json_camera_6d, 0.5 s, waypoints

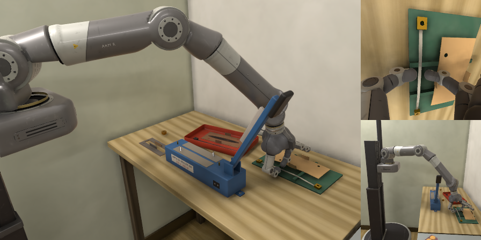R 358 174 1027, 27 82 51, 73 -52 44, 13, tips 0 -20 158, 30 125 157, 0 17 160, -30 125 157. Base. Camera 593, -8 -92 -38
{"arm": {"position": [0.358, 0.174, 1.027], "rotation": [-0.623, -0.249, 0.742, 0.733, -0.518, 0.441], "gripper": 0.013, "thumb": [0.000, -0.020, 0.158], "index": [0.030, 0.125, 0.157], "middle": [0.000, 0.017, 0.160], "ring": [-0.030, 0.125, 0.157]}, "base": [0.000, 0.000, 0.000]}

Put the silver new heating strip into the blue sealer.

{"arm": {"position": [0.358, 0.174, 1.027], "rotation": [-0.622, -0.249, 0.742, 0.734, -0.517, 0.441], "gripper": 0.000, "thumb": [0.000, -0.012, 0.158], "index": [0.030, 0.125, 0.157], "middle": [0.000, 0.008, 0.160], "ring": [-0.030, 0.125, 0.156]}, "base": [0.000, 0.000, 0.000]}
